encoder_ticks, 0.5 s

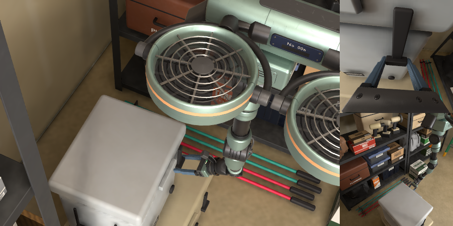R joints 73 -13 8 38 -97 63 -152, 263 -50 711, 87 5 -49, 6 -100 0, 57. Torso joints 793. Camera -135 1006 2627, 23 -53 -81, -90 -44 3
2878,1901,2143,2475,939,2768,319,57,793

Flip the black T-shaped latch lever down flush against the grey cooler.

2853,1795,2195,2684,876,2802,436,80,793
